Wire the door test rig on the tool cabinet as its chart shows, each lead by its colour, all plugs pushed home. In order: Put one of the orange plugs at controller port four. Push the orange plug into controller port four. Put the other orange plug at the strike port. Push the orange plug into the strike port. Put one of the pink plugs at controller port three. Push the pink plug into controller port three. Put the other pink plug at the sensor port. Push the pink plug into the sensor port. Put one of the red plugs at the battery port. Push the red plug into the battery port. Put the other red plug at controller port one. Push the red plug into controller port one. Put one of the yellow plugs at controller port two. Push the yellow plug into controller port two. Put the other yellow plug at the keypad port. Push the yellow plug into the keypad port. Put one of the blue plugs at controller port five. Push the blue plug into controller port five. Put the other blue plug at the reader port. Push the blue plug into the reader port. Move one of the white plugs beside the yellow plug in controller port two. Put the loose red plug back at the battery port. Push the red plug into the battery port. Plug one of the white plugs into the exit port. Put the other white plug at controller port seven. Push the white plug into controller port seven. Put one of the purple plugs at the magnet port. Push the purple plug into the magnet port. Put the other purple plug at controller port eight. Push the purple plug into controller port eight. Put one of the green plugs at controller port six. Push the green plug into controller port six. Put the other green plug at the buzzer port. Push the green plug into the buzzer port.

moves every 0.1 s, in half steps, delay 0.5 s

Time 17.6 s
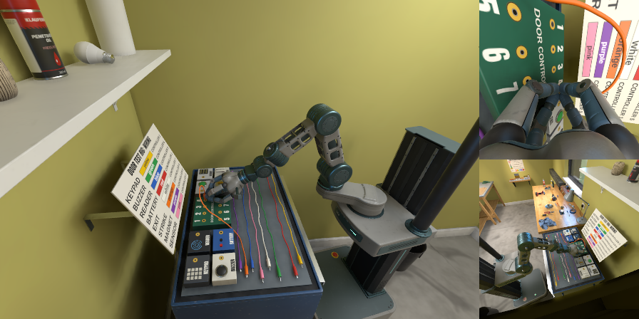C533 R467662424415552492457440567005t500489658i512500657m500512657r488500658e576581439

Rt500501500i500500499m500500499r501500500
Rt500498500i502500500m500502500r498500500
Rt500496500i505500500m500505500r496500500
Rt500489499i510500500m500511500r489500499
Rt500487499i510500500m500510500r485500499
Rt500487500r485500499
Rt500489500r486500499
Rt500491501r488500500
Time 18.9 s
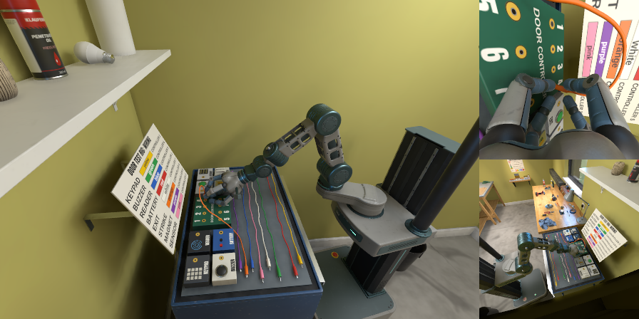C533 R467661424415552492457440567028t500477655i524500657m500524657r476500654e576581439

Rt500487507i515500507m500515507r486500507
Rm500515507r485500508
R500494500t500488506
R502488499t500492503
R499488498500500494500t500494502r496500502
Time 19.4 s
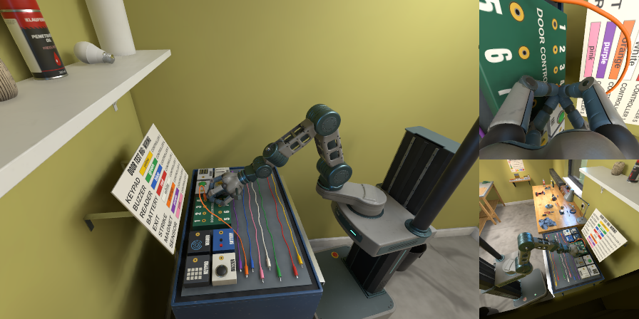C533 R467663424416553492456441567002t500488651i509500650m500510651r490500650e576581439

R498488499501500487500t500496501
R492490500502500477500t500500499r499500500
R487492499502500464500t500502499
R483494499504500455500
R479498498504500449500
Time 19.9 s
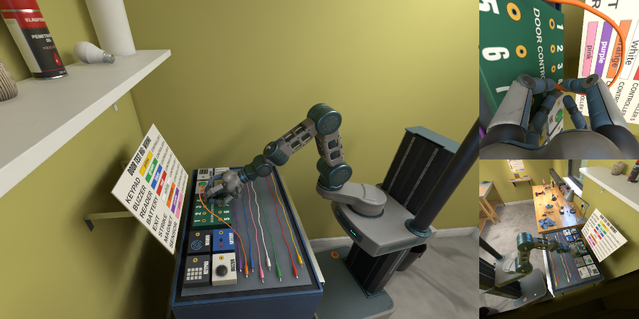C533 R467661424416554492456441567029t500475658i524500657m500524657r476500657e577581439

R479502498505500451500
R483506499503500460500
R492506500501500473500
R498502501501500487500
hold
